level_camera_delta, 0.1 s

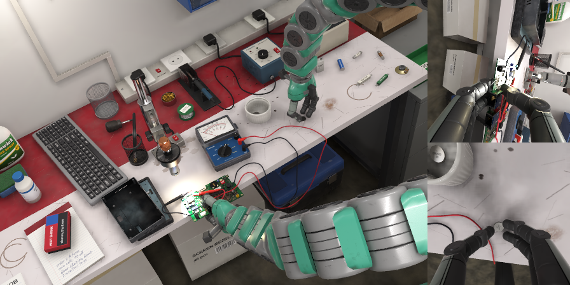R 93 1047 987, 0 100 -1, 73 0 68, 13, tips 0 -16 145, 12 14 147, -12 14 147. L -190 1063 702, -54 54 64, -35 -84 41, 0, tips 0 10 144, 12 -4 147, -12 -4 147. Camera 1069, -12 75 65, 99 16 0

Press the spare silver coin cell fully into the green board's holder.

R500505500500500500499t500500500i500500500m500500500 L499501501500500500500t500478488i500520489m500520489
